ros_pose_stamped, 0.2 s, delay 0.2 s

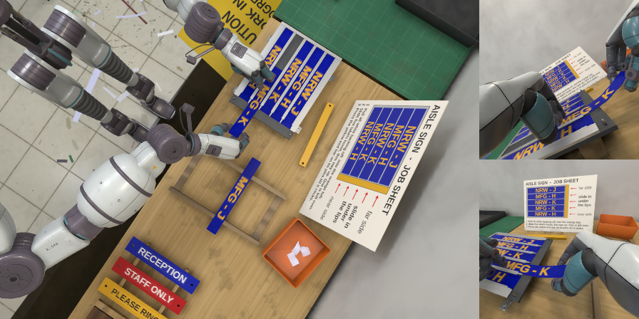R 573 107 72, 0 57 -82, 100 1 0, 15, tips 21 33 153, 23 83 155, 9 54 93. L 562 274 84, 60 -1 -80, -80 -2 -60, 0, tips 29 -53 100, 28 -49 150, 8 -54 93. Base. Camera 670 -19 1041, -4 6 -100, 84 55 0
right_pose: {position: {x: 0.5734, y: 0.1069, z: 0.0720}, orientation: {x: -0.671, y: -0.679, z: -0.210, w: 0.209}}
right_gripper: {position: 0.0152}
right_thumb: {thumb_x: 0.0211, thumb_y: 0.0330, thumb_z: 0.1529}
right_index: {index_x: 0.0228, index_y: 0.0830, index_z: 0.1550}
right_middle: {middle_x: 0.0088, middle_y: 0.0544, middle_z: 0.0926}
left_pose: {position: {x: 0.5618, y: 0.2743, z: 0.0842}, orientation: {x: -0.675, y: 0.666, z: -0.229, w: 0.219}}
left_gripper: {position: 0.0000}
left_thumb: {thumb_x: 0.0291, thumb_y: -0.0527, thumb_z: 0.1004}
left_index: {index_x: 0.0276, index_y: -0.0495, index_z: 0.1495}
left_middle: {middle_x: 0.0082, middle_y: -0.0544, middle_z: 0.0932}
base: {forward: 0.0000, left: 0.0000, turn_left: 0.000}

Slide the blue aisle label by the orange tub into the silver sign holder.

right_pose: {position: {x: 0.5732, y: 0.1064, z: 0.0701}, orientation: {x: -0.672, y: -0.679, z: -0.209, w: 0.210}}
right_gripper: {position: 0.0146}
right_thumb: {thumb_x: 0.0211, thumb_y: 0.0331, thumb_z: 0.1528}
right_index: {index_x: 0.0227, index_y: 0.0827, index_z: 0.1549}
right_middle: {middle_x: 0.0088, middle_y: 0.0543, middle_z: 0.0922}
left_pose: {position: {x: 0.5615, y: 0.2326, z: 0.0857}, orientation: {x: -0.676, y: 0.666, z: -0.228, w: 0.218}}
left_thumb: {thumb_x: 0.0297, thumb_y: -0.0549, thumb_z: 0.0997}
left_index: {index_x: 0.0258, index_y: -0.0594, index_z: 0.1538}
